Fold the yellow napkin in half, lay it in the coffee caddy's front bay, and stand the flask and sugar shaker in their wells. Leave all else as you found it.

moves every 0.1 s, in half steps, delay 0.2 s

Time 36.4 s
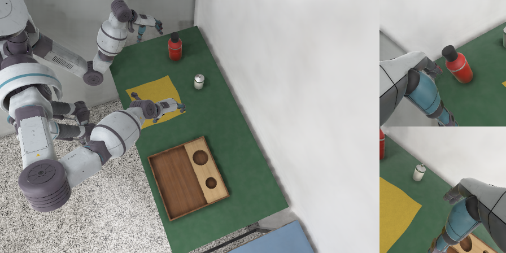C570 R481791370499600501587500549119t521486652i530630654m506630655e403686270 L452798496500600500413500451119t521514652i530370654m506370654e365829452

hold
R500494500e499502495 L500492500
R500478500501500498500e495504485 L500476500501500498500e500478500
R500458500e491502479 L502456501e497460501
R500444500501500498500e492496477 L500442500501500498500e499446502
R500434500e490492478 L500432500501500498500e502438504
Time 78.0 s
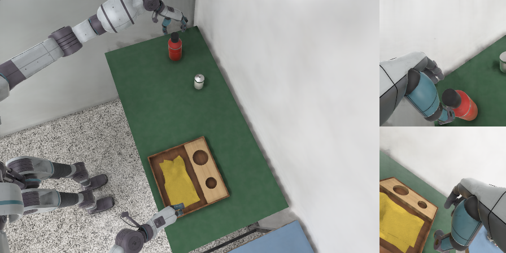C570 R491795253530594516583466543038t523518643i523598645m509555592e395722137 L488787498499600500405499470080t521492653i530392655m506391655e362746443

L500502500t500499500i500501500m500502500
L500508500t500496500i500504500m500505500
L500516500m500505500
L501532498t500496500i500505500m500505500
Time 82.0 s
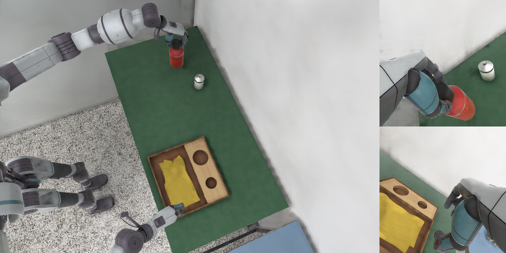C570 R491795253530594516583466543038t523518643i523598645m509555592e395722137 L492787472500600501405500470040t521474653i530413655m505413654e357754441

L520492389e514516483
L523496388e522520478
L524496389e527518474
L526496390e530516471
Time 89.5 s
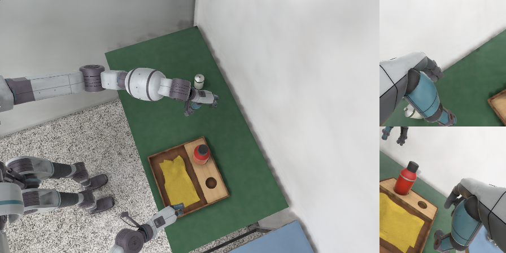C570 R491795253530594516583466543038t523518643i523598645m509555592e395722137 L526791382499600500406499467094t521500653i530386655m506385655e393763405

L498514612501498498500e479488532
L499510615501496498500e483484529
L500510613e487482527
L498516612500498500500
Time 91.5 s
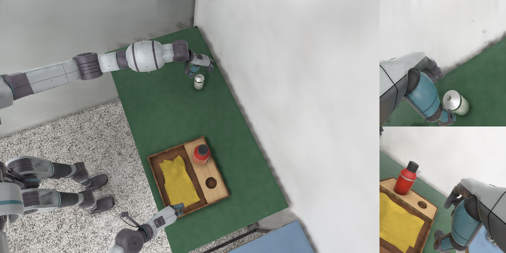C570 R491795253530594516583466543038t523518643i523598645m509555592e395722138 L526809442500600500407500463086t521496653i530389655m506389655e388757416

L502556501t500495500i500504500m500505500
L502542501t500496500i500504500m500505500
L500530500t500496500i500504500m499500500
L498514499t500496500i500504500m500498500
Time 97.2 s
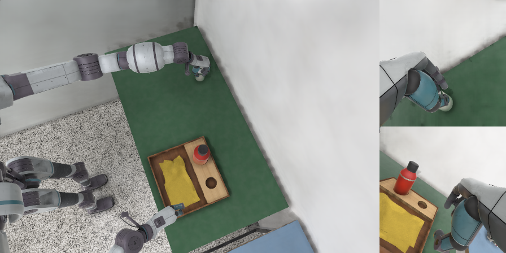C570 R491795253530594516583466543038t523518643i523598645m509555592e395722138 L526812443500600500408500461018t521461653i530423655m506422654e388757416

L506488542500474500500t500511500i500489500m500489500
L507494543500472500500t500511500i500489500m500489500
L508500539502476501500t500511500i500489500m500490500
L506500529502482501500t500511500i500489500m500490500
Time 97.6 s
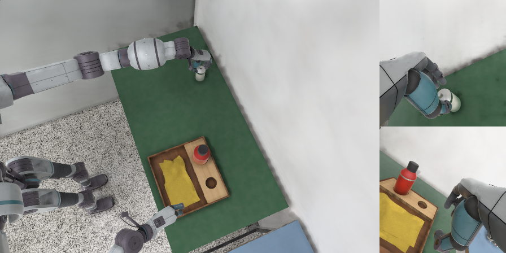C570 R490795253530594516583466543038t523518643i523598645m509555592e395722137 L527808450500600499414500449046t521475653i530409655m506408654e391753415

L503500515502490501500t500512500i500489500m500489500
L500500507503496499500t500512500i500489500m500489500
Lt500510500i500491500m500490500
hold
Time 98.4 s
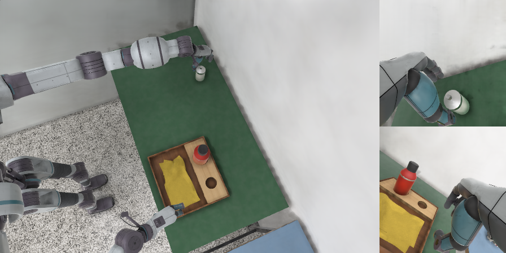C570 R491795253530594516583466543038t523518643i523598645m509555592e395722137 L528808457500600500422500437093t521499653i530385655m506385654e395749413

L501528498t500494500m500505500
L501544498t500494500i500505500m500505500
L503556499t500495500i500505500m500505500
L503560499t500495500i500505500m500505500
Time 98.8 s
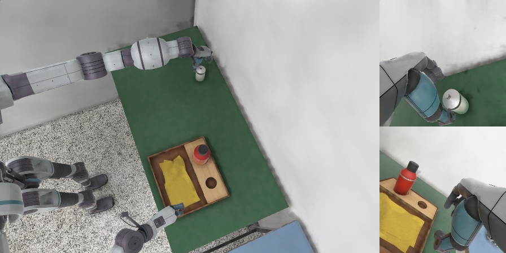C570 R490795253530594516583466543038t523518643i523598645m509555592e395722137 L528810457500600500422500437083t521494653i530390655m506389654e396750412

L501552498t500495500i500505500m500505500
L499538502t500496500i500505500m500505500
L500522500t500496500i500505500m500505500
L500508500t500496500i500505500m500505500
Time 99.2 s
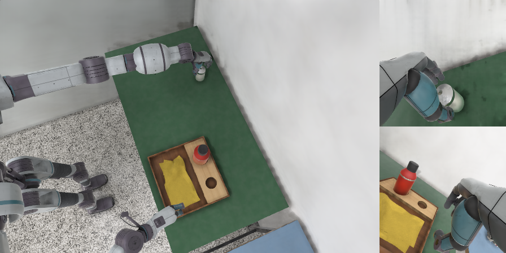C570 R491795253530594516583466543038t523518643i523598645m509555592e395722138 L528822457500600500422500437071t521487653i530396655m506395655e398751407

Lt500496500i500505500m500505500
Lt500496500i500505500m500505500
Lt500496500i500505500m500505500
Lt500496500i500505500m500505500
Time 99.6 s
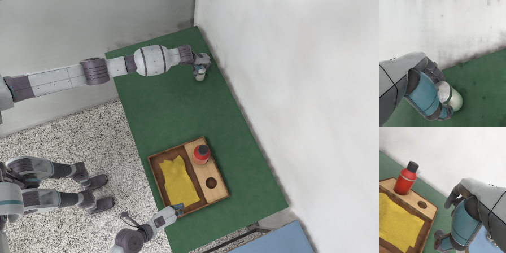C570 R491795253530594516583466543038t523518643i523598645m509555592e395722137 L528825457500600500422500437060t521483653i530402655m506402655e399751406

Lt500496500i500500499m499500500
Li500503500m500501500
Lt501485498i500510499m500505499
Lt502475495i500518497m501510497
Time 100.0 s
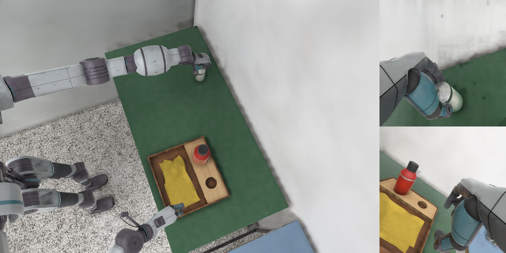C570 R491795253530594516583466543038t523518643i523598645m509555592e395722137 L528825457500600500422500437053t521479653i530406655m506406655e399751406

Lt502471494i499520496m500511497
Lt502470493i499522495m500513497
L500496500
L500486500t503470493m501512497
L500470500
L500452500
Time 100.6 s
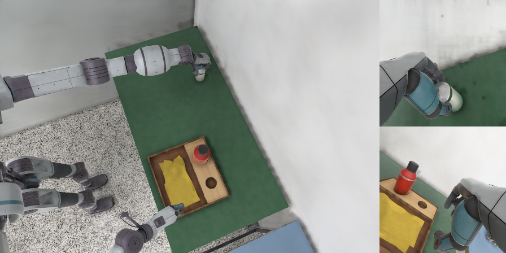C570 R491795253530594516583466543038t523518643i523598645m509555592e395722137 L528825457500600500422500437049t521477653i530408655m505407654e399751406

L498448499
L498458499
L500476500
L501490498
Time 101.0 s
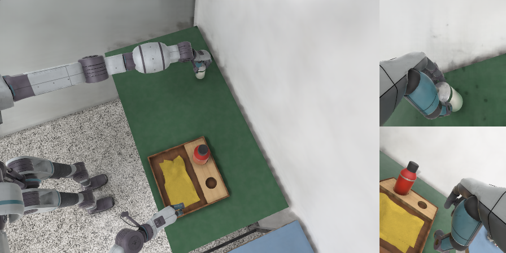C570 R491795253530594516583466543038t523518643i523598645m509555592e395722138 L528817457500600500422500437049t521477653i530409655m505408654e397751410

hold
hold
hold
L493498484500502500500e486508513
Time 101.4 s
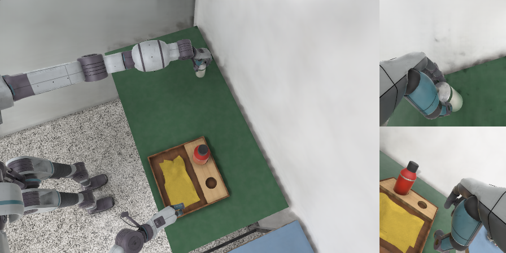C570 R491795253530594516583466543038t523518643i523598645m509555592e395722137 L528814457500600500422500437049t521477653i530409655m505408654e396751411

L485498466500504500500
L470498439499508502500
L460496417497510501500
L453494401497512501500
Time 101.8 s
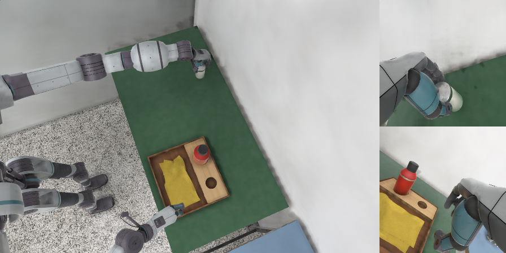C570 R491795253530594516583466543038t523518643i523598645m509555592e395722137 L527813455500600500422500438049t521477653i530409655m505408654e393753413

L450494395497512501500
L451496393497514501500e446542517
L451498393498514503500e455536514
L451496393498514503500e461532508
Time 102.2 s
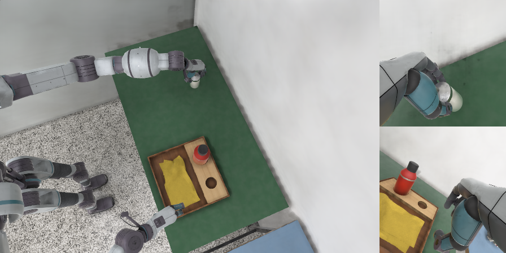C570 R491795254530594516583466543038t523518643i523598645m509555592e395722137 L518812434500600500417500445049t521477653i530409655m505408654e380765418

L451496393496512502500e466530503
L451494393496512502500
L451496393496514502500
L451496393498514503500
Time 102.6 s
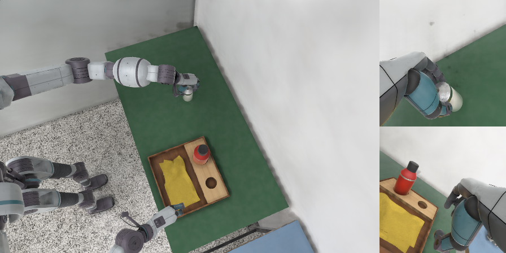C570 R491795253530594516583466543038t523518643i523598645m509555592e395722137 L507812412500600499412500453049t521477653i530409655m505408654e371773420

L451494393498514503500
L451494393498514503500
L451498393496514502500e488520489
L452494394497512501500e492518486
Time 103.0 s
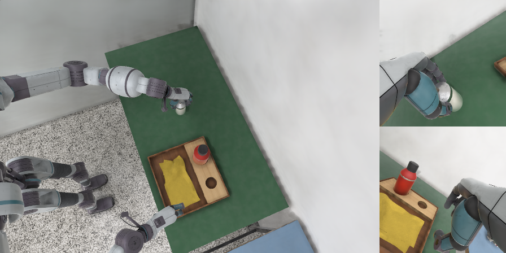C570 R491795253530594516583466543038t523518643i523598645m509555592e395722137 L497811390499600498408499461049t521477653i530409655m505408654e365778419

L450494395499512502500e496520484
L451496393498514503500e499522478
L452496391498514503500e503522474
L453494392499514502500e505518471
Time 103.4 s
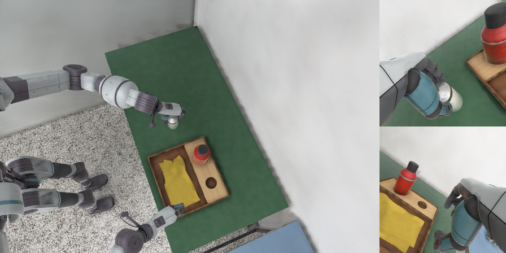C570 R491795253530594516583466543038t523518643i523598645m509555592e395722137 L488810371499600498405498469049t521477653i530409655m505408654e363783416

L460496394499512502500e510518467
L479496396497512501500e527514458
L502496395499514502500e543510449
L529498397499514502500e558502439
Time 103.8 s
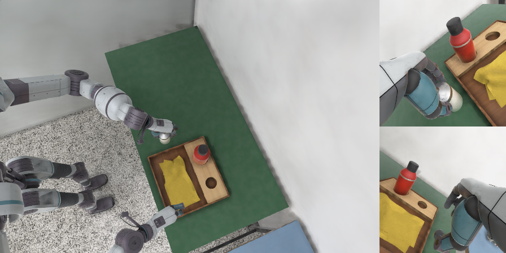C570 R491795253530594516583466543038t523518643i523598645m509555592e395722138 L476810346498600497402497479049t521477653i530409655m505408654e364787410

L548496396499514502500e567494432
L557498397499512502500e569490429
L560500400500512500500e565488427
L569500413499514497500e563482430
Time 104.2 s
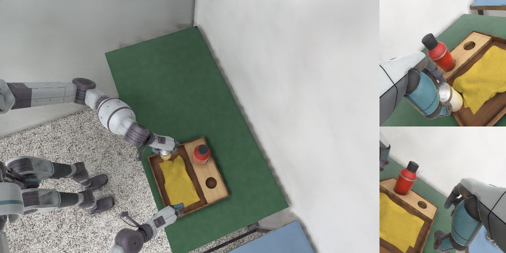C570 R491795253530594516583466543038t523518643i523598645m509555592e395722138 L481809324496600497401496489049t521477653i530409655m505408654e375788398

L580498426499514497500e562474436
L592500444498512499500e563466439
L605502459498512499500e563458439
L612502465499512497500e563446442
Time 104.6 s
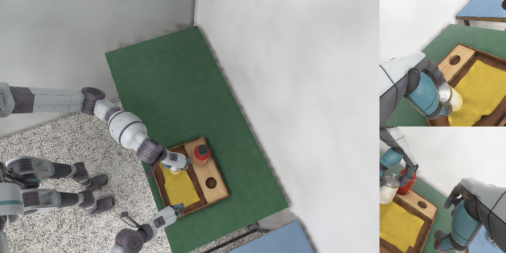C570 R491795253530594516583466543038t523518643i523598645m509555592e395722138 L495810305495600498400495498049t521477653i530409655m505408654e389784383

L614502466499514497500t502469492i499520495m501511497e572422456
L611502467499514497500e579398467
L609502470498512496500e576388460
L597508475498508496500e561400450
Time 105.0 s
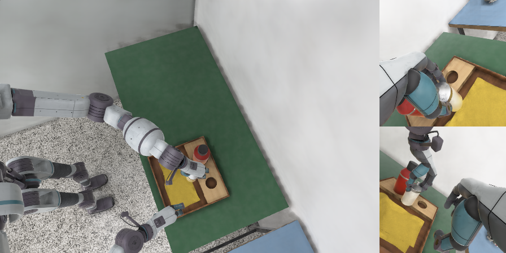C570 R491795253530594515584466543038t523518643i523598645m509555592e395722138 L514810297494600498400495506049t521477653i530409655m505408654e403772370

L580512481498506496500e546420444
L551516488e527452458
L528510495e514476476
L511504502e504492493
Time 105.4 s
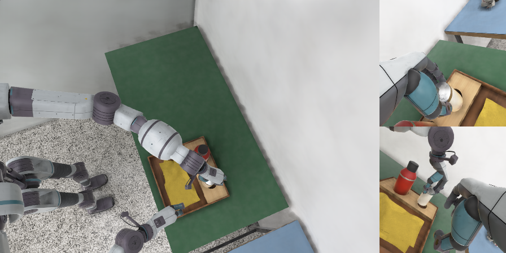C570 R491795253530594515584466543038t523518643i523598645m509555592e395722138 L537813290494600499401494515049t521477653i530409655m506408654e417750358

Le501498503
hold
hold
L501504503
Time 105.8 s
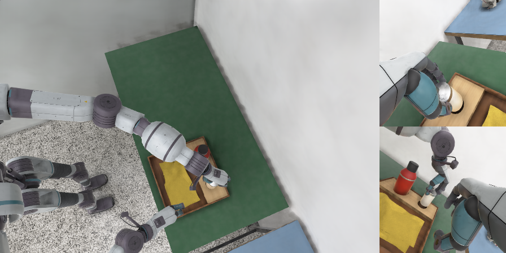C570 R491795253530594516583466543038t523518643i523598645m509555592e395722138 L540814290495600498401496516049t521477653i530409655m506408654e419747355

L501508503e502494504
L500518504e504488505
L500524504e505486503
L500530504e504490498
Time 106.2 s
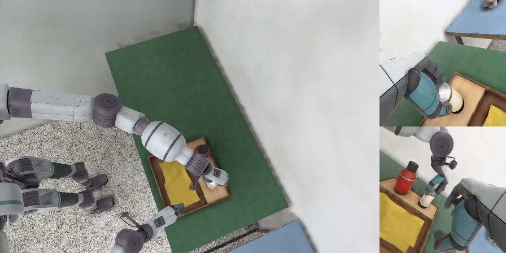C570 R491795253530594516583466543038t523518643i523598645m509555592e395722138 L540815290496600498401496515049t521477653i530409655m506408654e419747355

L500530500e502498492
L500522500
L498514499
hold
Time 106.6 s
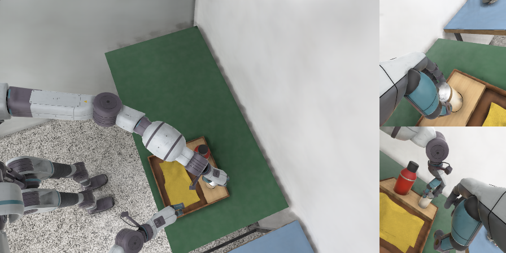C570 R491795253530594516583466543038t523518643i523598645m509555592e395722138 L541821291496600498401496515049t521477653i530409655m506408654e420745355

hold
hold
L502502501
hold
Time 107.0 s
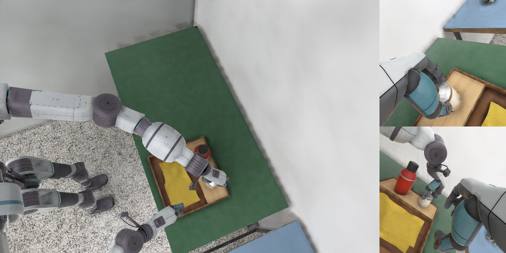C570 R490795253530594516583466543038t523518643i523598645m509555592e395722138 L540823291496600498401496515049t521477653i530409655m506408654e420746354

hold
Lt501476495i499515497m501508498
L500502500t500492499i500505499m500503499
Lt500501500i500499500m500499500
hold
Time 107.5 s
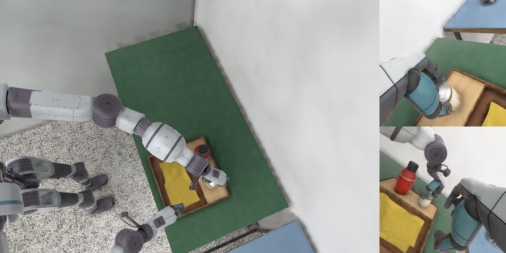C570 R490795253530594516583466543038t523518643i523598645m509555592e395722137 L541823291496600498401496515049t521477653i530409655m506408654e420746354

Li500499500m500499500
Lt500499500i500499500m500499500
Lt500502500i500497500m500497500
Lt500506500i500493500m500494500
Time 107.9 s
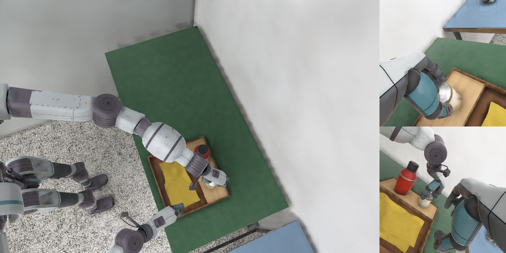C570 R490795253530594516583466543038t523518643i523598645m509555592e395722138 L540823291496600498401496515053t521480653i530407655m506406654e420746354

Lt500509500i500490500m500491500
Lt500508500
Lt500504500m500496500
L500500500t500501500
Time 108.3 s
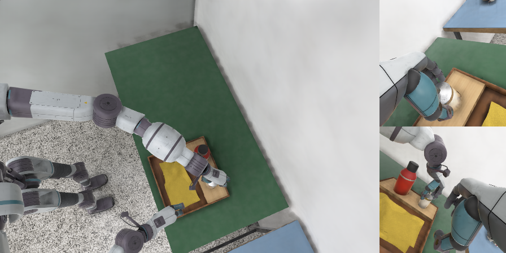C570 R491795253530594516583466543038t523518643i523598645m509555592e395722138 L541823291496600498401496515065t521485653i530400655m506400654e420746354

L500498500t500499500
L500492500
L502480501
L502462501
L502444501
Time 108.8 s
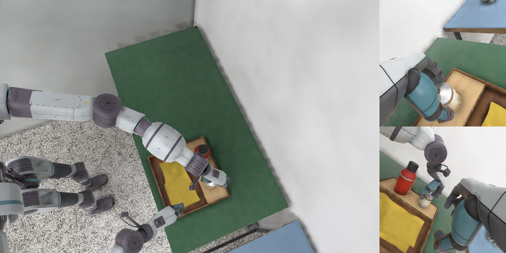C570 R491795253530594516583466543038t523518643i523598645m509555592e395722138 L541823291496600498401496515072t521489653i530396655m506396654e420746354

L502430501
L502424501e509462521
L500416500e510452522
L502408501e514432524
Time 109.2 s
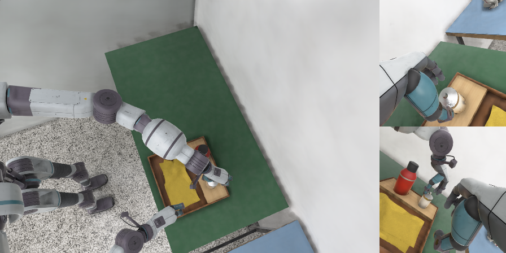C570 R491795253530594516583466543038t523518643i523598645m509555592e395722137 L541812291496600498401496515072t521489653i530396655m506396654e421742358

L500408500e513432521
L500414500e510446515
L500436500e507466508
L500456500
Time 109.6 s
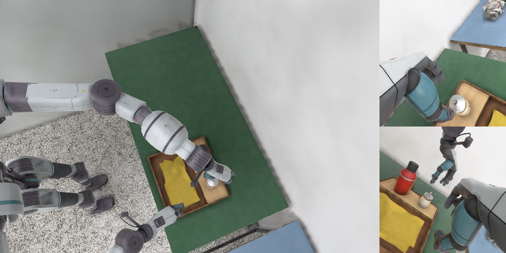C570 R491795253530594516583466543038t523518643i523598645m509555592e395722137 L541796291496600498401497515072t521489653i530396655m506396654e423729363

L500480500
hold
hold
hold
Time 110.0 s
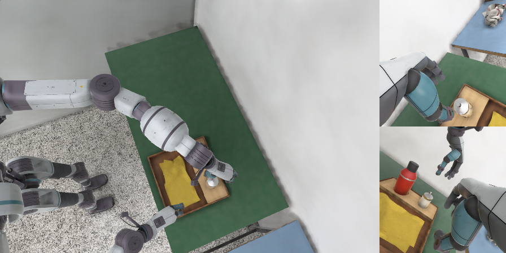C570 R491795253530594516583466543038t523518643i523598645m509555592e395722138 L541784291496600498401496515072t521489653i530396655m506396654e424724365

hold
hold
hold
hold
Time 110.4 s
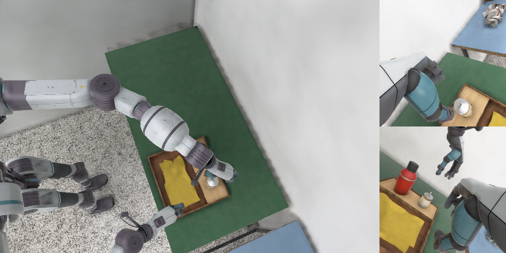C570 R491795253530594516583466543038t523518643i523598645m509555592e395722138 L541784291496600498401496515072t521489653i530396655m506396654e424724364

hold
hold
hold
hold
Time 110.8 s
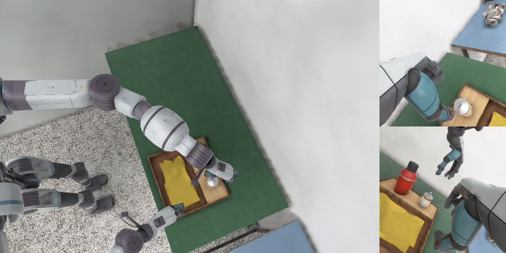C570 R491795253530594516583466543038t523518643i523598645m509555592e395722137 L541784291496600498401496515072t521489653i530396655m506396654e424724364

done
